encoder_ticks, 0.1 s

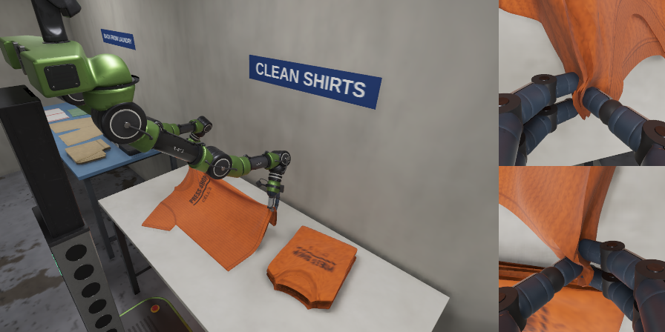R joints 4 45 36 -20 -115 -33, 642 -299 170, 0 0 -100, 90 43 0, 0, tips 0 -8 143, 12 5 147, -12 5 147. L joints 7 42 40 -22 -116 -35, 631 324 170, 0 0 -100, -91 41 0, 0, tips 0 8 145, 12 -10 147, -12 -8 147. Torso joints 787. Base. Camera -173 -1034 1017, 59 64 -50, 74 -68 -1
2099,2558,2455,1815,741,1674,0,0,-8,143,12,5,147,-12,5,147,2128,2530,2506,1801,726,1649,0,0,8,145,12,-10,147,-12,-8,147,787,0,0,2048

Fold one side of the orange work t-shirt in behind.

2099,2558,2458,1814,737,1673,0,0,16,129,12,-17,135,-12,-16,135,2128,2528,2513,1800,721,1647,0,0,-20,129,12,13,135,-12,15,135,812,0,0,2048
